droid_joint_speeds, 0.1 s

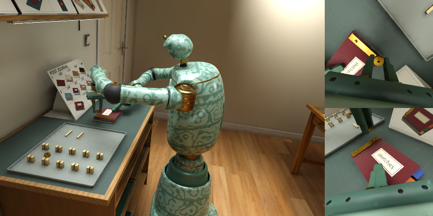R joints 83 50 -90 129 -155 43 30, 491 -45 38, 47 68 -56, 82 -57 0, 0. L joints 105 19 -90 84 -124 111 145, 557 70 73, 0 0 -100, 89 46 0, 24. Torso joints 223. Base. Camera 162 1331 632, 3 -93 -37, -99 -7 11

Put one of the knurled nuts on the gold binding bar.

[0.00, 0.01, 0.00, 0.01, 0.00, 0.00, 0.00, 1.00, -0.06, -0.14, -0.01, -0.04, -0.05, -0.02, 0.16, 1.00, 0.000, 0.000, 0.000, 0.00]
